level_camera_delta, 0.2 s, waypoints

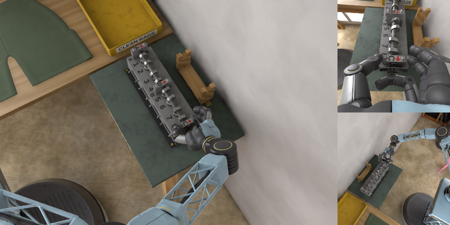R 54 1286 503, -35 67 65, 87 -1 49, 60, tips 0 -41 176, 30 50 178, 0 42 178, -30 -26 119. Base. Camera 2252, -1 92 39, 100 1 0

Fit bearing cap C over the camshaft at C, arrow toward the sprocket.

R500501500500500500529t500477499i500500500m500514500r500500500 B500500500
